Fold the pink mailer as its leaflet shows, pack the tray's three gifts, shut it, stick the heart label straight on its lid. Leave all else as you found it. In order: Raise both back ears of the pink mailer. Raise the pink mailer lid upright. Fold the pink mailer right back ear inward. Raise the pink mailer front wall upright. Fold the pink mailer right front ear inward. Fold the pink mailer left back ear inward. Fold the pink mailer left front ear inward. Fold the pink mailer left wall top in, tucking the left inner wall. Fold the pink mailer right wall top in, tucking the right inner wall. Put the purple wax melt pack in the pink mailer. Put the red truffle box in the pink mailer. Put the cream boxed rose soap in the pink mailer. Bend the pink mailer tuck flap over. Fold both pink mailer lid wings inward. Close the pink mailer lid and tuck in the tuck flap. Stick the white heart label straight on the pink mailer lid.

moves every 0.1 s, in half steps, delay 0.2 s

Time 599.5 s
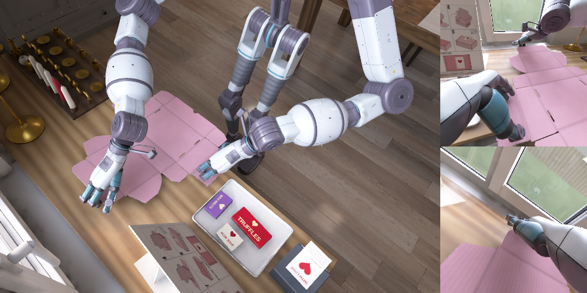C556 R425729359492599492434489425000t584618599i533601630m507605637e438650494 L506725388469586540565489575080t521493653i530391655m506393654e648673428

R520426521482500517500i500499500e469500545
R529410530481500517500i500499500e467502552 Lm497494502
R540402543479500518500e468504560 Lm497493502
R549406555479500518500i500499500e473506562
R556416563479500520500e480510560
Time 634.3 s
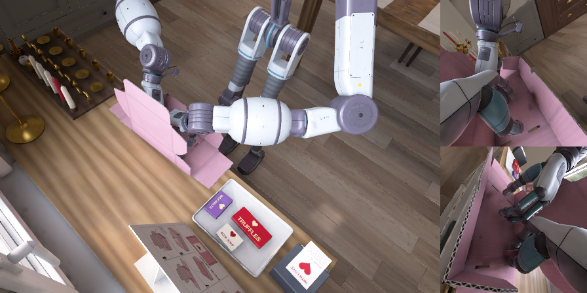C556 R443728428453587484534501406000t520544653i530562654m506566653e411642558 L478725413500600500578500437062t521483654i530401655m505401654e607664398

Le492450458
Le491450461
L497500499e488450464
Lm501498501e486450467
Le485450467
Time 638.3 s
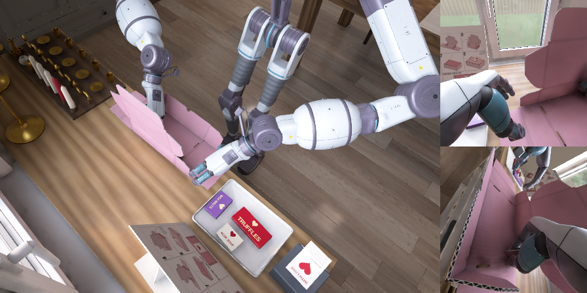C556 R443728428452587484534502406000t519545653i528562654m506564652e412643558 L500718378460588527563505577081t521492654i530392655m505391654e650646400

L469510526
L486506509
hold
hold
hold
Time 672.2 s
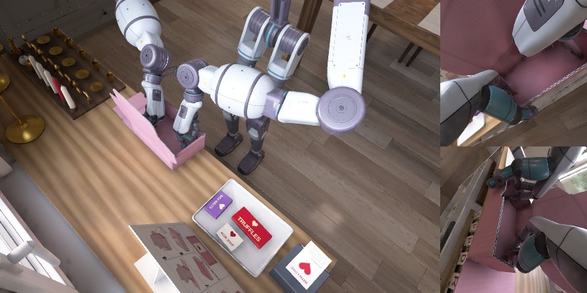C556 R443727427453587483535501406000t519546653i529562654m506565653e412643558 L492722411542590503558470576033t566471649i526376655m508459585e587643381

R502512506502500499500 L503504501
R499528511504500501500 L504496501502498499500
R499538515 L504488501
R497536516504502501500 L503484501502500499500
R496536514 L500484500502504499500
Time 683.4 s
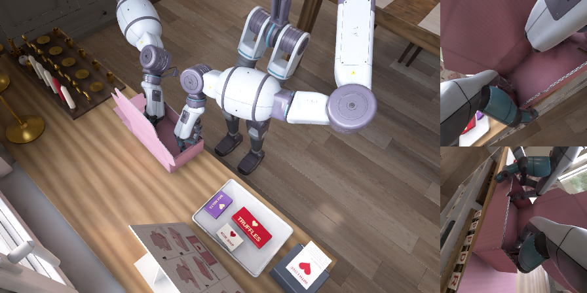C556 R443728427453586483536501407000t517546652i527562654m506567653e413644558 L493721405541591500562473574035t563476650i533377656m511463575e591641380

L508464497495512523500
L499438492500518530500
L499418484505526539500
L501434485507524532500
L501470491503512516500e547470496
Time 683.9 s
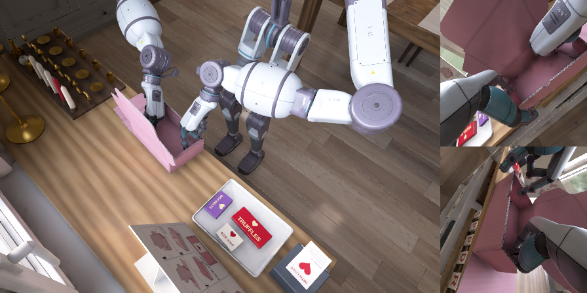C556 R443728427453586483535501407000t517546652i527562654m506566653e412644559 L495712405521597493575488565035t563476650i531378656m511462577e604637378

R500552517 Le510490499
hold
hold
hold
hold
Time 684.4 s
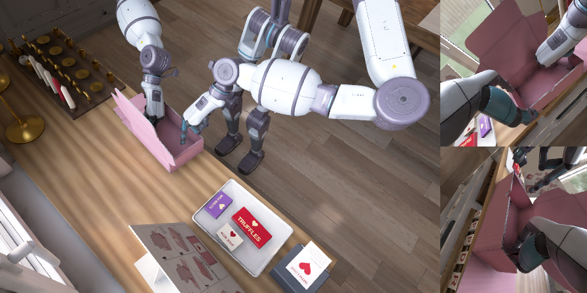C556 R443728427453586483535501406000t517546652i527562654m506566653e413644559 L495706403510599493581496558035t563476650i531378656m511462577e616630377

L500508500
L498510501
hold
hold
hold
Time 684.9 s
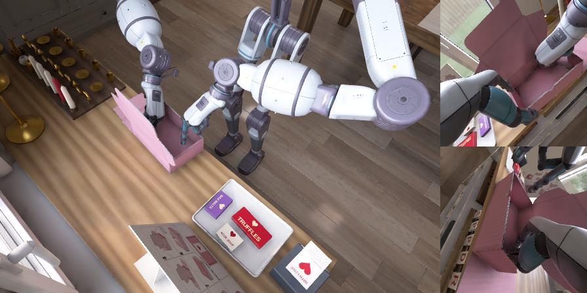C556 R443728427453586483535501406000t517546652i527562654m506566653e413644559 L495706403510599493581496558035t563476650i531378656m511462577e616630377

R501532510t503511497i501493498m500497499 L484500495503520503500t461508503i499498498m497489549
R501516504t500501500i500501500m500499500 L468496494505540509500t458505503i499502499m495451578
R503514501t500499500m500501500 L461492490506550511500t465499502i499505499m495449569
R503514501 L463492491508552510500t488492499i499508499e508460487
Rt501500499i500502500m500502500 L464492493508552510500t497491500i500510500e501456485
R501512504 L464494493508552512500i500510500e495456485
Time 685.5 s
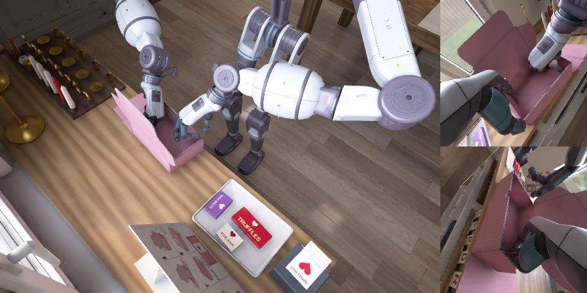C556 R443728427453587485535503406001t517544653i527562653m505567653e412644558 L490705403505600494592498539056t524480654i530380655m506428649e618627376

R501502504t501497499i499506500m500504500 L464494493508552512500t500499500i500511500
R501492504i499507501e495490498 L466498493510550509500t500498500i500511500
R503478501t500497500m500503500e490484497 L472506503510546503500i500511500
R503468503i500501500e489480499 L476518517509544495500i500511500
R503454503e488478502 L479524526507542489500i500511500
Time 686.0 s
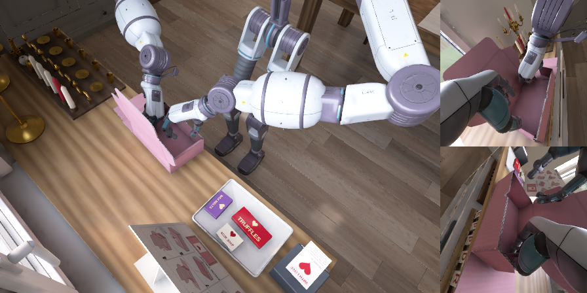C556 R443727427453587486535503406008t517541652i527567653m505571653e412643557 L480702401494600499600506494047t521472653i530397655m506413655e615615371

R504442507t500501500e487472505 L479522526507540489500i500501500
R506430517e484464514 L480522528509540489500t500493498i500501499m500502499
R504422530499502498500e483460529 L480524528509540489500t500500499i500502500m500499500
R502442548495514485500t502501501i501505501m500501501 L477536538511532490500t500501500i500505500m500499500
R495472565490526470500t503501501i502505501m500502501 L473550545513520489500
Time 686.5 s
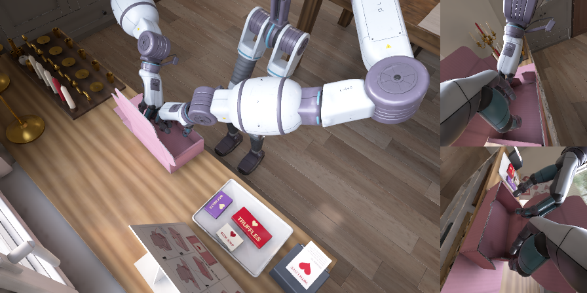C556 R443712429453587485535503406010t517540652i527568653m505572653e408635559 L474706406502600506591501458040t521470653i530407655m506414655e598609368

R492490577484530461500t503501501i502505501 L469556551515514488500t500500501i500501500m500501500
R491490577484532461500t502501500i502502500 L469552546514512491500t501493499i500503499m500503499
R491490577484532461500 L486552534509508495500t500501500i500502500m500501500
R492490570485530463500t501500500 L504552518t500502500m500499500
R497496546490520476500 L511550509
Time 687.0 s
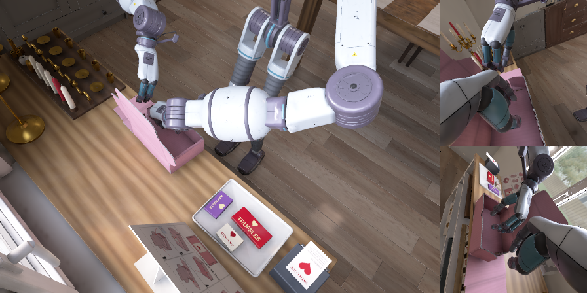C556 R443702444472595484514488402012t520541653i529574654m505574654e408630581 L467716417513598516580499441036t521469653i530412654m506414654e581620371

L511546509500500500500e496520508
L506530506
R497504499
L500504500
hold
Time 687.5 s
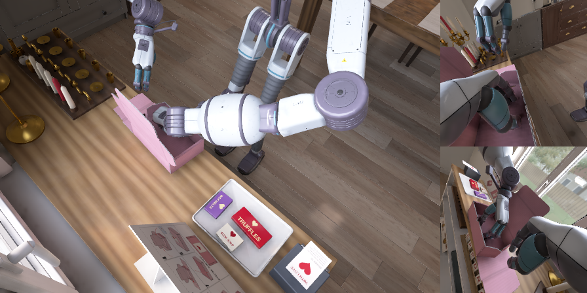C556 R443700454486597480497479402012t521541653i530574654m505574654e411627595 L469727421514598517579499439037t521471653i530413655m506413654e579626374

hold
hold
L503502501
hold
L503500501
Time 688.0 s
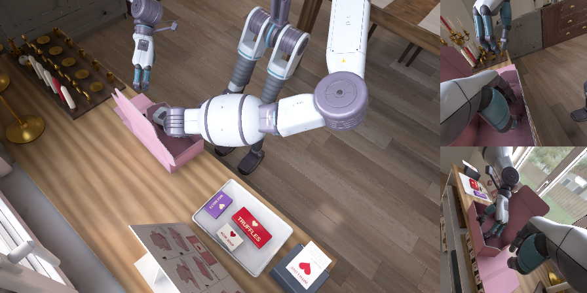C556 R442700454486597480497479402012t521541653i530574654m505574654e411627595 L469727421514598517580499439037t521471653i530413655m506413654e579626374

hold
hold
hold
Rt500497500i500504500m500504500 L506504506
R501504504497500499500t500493500i500508500m500508500e499494503 L512504511
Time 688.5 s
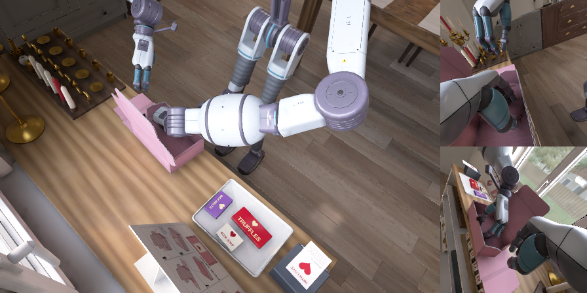C556 R442700454486597480497479402012t521541653i530574654m505574654e411627595 L469727421514598517580499439037t521471653i530413655m506413654e579626374

R510516524488504496500t500490500i500511500m500510500e508490529 L515504512
R521530550479508495500t501489500i500511500m500511500e520490557 L513502508
R529538566472510493500t501489500i500511500m500511500e531496572 L511502507
R525532555477508493500t500488500i500511500m500511500e526498559 L511502513500498500500
Rt500488500i500511500m500511500 L515502520500496500500
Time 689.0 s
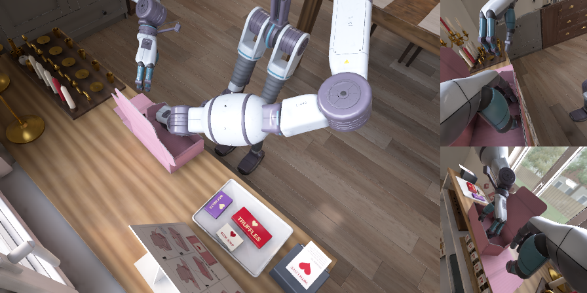C556 R444703458487596473494472404032t521532653i530584654m505584654e413625601 L471727422514598517580499439037t521471653i530413655m506413654e581626374

R504506505t500488500i500511500m500511500 L519502523500494500500
Rt500488500i500511500m500512500 L521504524502494499500
R502502499t500489500i500511500m500511500 L520502527502492499500
Rt500493500 L521502529499492498500
L510500516
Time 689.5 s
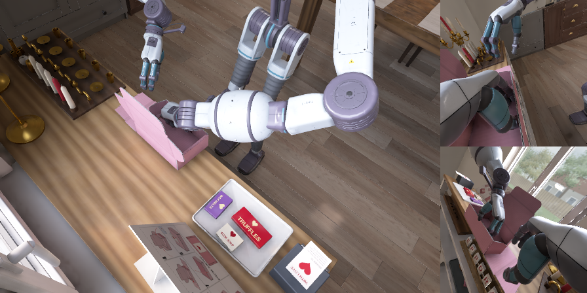C556 R448707464489593464489463408070t521513653i530603654m505603654e416625608 L476727428513598518582500443037t521471653i530413655m506413654e585625373

L491498492500498500500m500499501e493494498
L486500460497502503500e499492496
L502502432487510511500e521488495
L521504413480516515500e542486494
L529504407478518516500e551486493
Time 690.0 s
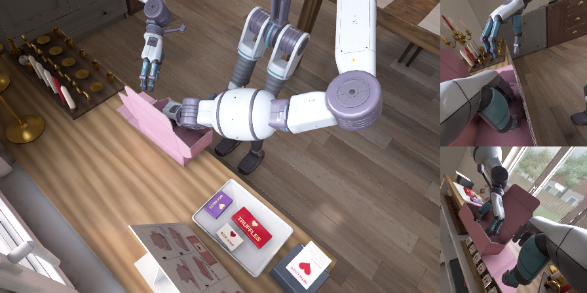C556 R448707465489593464489463408080t521508653i530609654m505609654e416625608 L476727426511598515583499444038t521471653i530413655m506413655e586623372

L524504428481514513500e539490495
L511504464
Lm500501500
L498500501500500500500
hold
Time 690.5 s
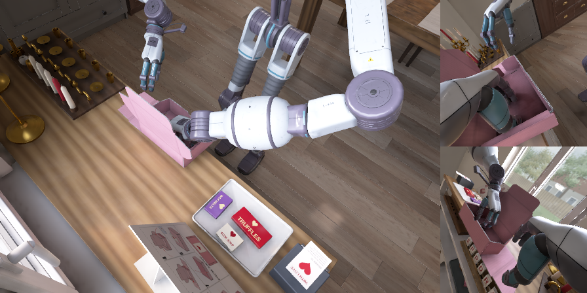C556 R448707464489593464490463408080t521508653i530609654m505609654e416625608 L481727408501600500577499436038t521471653i530413655m506413655e595621371

hold
hold
R500500500
R499498498 L498500501
hold
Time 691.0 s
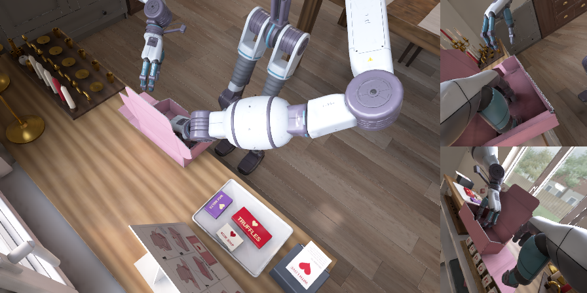C556 R448707464489593464489463408080t521508653i530609654m505609654e416625608 L481727408501600500577499436037t521471653i530413655m506413655e595621371

hold
hold
R503524516489504499500e514510516 L503502497500498500500
R507550533480510498500e527522529 L504504494500496500500
R511566545477512500500e533532533 L507506496500496500500
R511568545475514500500e538542529 L506508498
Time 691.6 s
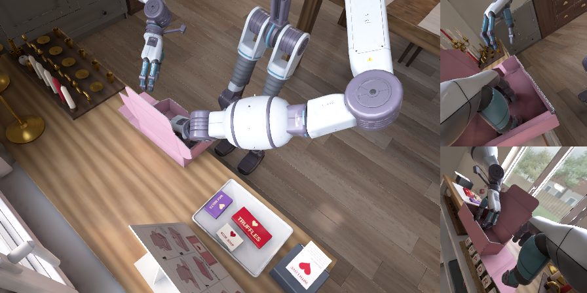C556 R448708465488592462488461409081t521508653i530609654m505609654e417626609 L481727408501600500577499436037t521471653i530413655m506413655e595621371

R511572545473514501500e543548527 L504512499
R516574545471514502500e548556524 L503518497m500499500
R519576542472514503500e553566520 L504524499
R519578538475516507500 L504530499
R519578531477516508500 L506536498
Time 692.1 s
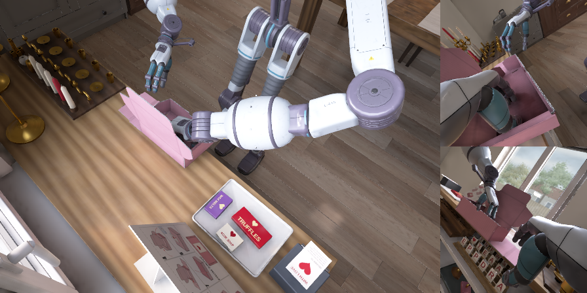C556 R451725476483581444478441422081t521508653i530609654m505609654e427636617 L481728408501600500578499437037t521471653i530414654m506414654e596621371

R517578526478514510500 L505542496
R506594504476514510500 L505544496m500498501
R491604480476514510500 Li500498501
R488574472484510508500 Lt500496499i500501500m500500501
R490530482 Lt501491499i500503500m500501500
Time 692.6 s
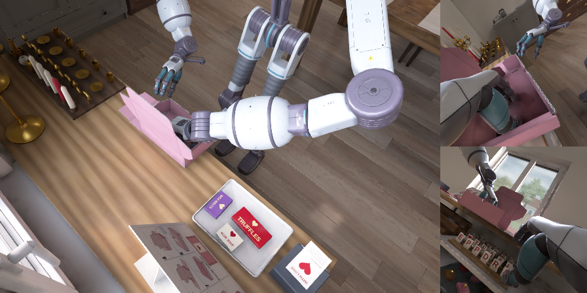C556 R455746484470565430474424440081t521508653i530609654m505609654e441656615 L481728408502600500578499438037t521472653i530414654m506415654e595621371

Lt501488498i499505499m500502500
Lt501485498i499506499m500503500
hold
Lm500502500
R493498492 Lt501487498
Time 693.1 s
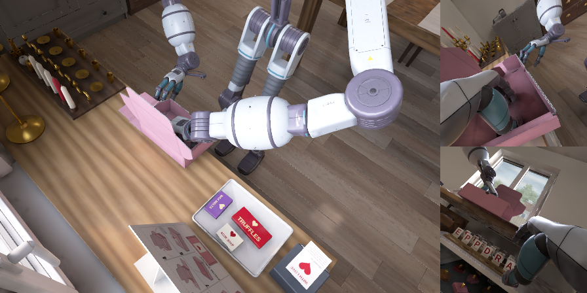C556 R454755481465559427474419447081t521508653i530609654m505609654e447666609 L481728408502600500578499437037t521473653i530415654m506416653e595621371

R490498491 Lt501489498i500505499m500499500
R490498489 Lt501491499i500504500
Lt501492499m500498500
R496500493
Lt500491499
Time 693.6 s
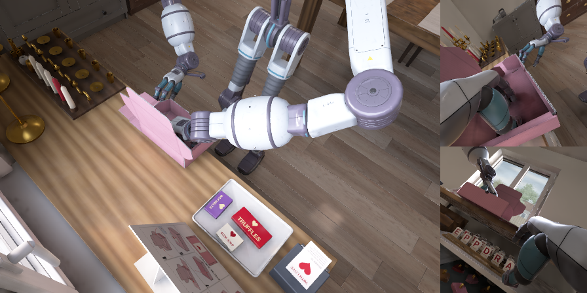C556 R453755480465559427474419447081t521508653i530609654m505609654e447666609 L481728408502600500578499438036t521472653i530414653m506417653e595621371

L508544497
Rt511509500i500506500m501492500 Lt500490499
Rt514521501i500498502m500490502
Rt513518501i500498501
Rt511518500i500498501m500491501
Rt510516499i500503501m500489500
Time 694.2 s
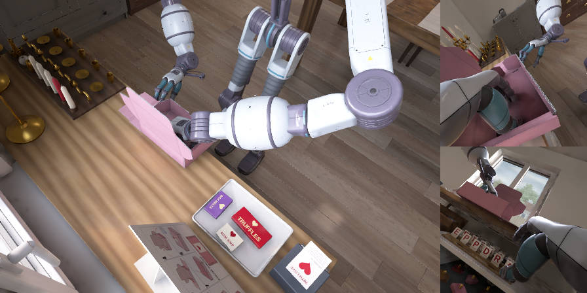C556 R453755480465559427474419447072t530515654i530612655m506603655e447666609 L481728408502600501578499438037t522472653i530414654m506416653e595621371

Rt509513499i500503501m500489499
Rt508507499i500503501m500489499
Rt506502499i500505500m500490499 Lt500492499
Rt506500499i500506499
Rt505500499i500507499
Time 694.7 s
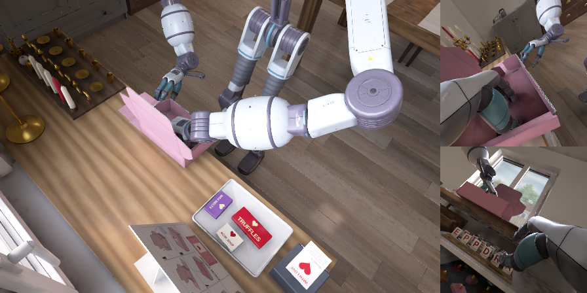C556 R453755480465559427474419447040t546539653i530613657m506586655e447666609 L481728408502600501578499438037t522472653i530414654m506416653e595621371

Rt505500499
Rt505500499
Rt505500499i500503500
Rt505500499i500503499
Rt505500499i500505499
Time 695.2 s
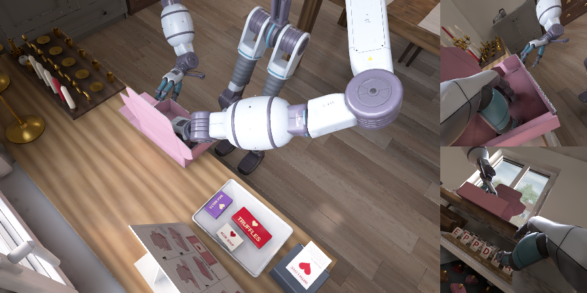C556 R453755480465559427474419447041t554539652i530621656m506581655e447666609 L481728408502600501578499438037t522472653i530414654m506416653e595621371

Rt505500499i500506498
R500504500
hold
hold
hold
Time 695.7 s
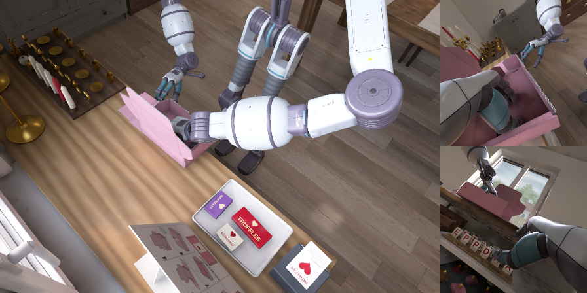C556 R453755480465559427474419447045t561539650i530627654m506581655e447666609 L481728408502600501578499438037t522472653i530414654m506416653e595621371

R479502469e491504480
R463494447e486506471
R466468457e481490488
R487446486e480472515
R498434494i500504498e481468524
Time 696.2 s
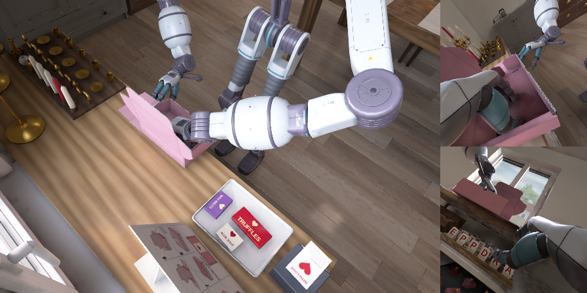C556 R448753474465559427474419447045t561539650i530628654m506581655e445667606 L481728408502600501578499438037t522472653i531414654m506416653e595621371

R507436489i500508497e484474520
R514438485504502499500i500507497e487476517
R521438480507502496500i500507498
R531436473507506496500i502507498
R541442465507508496500i505507498 Li499500501m500499501
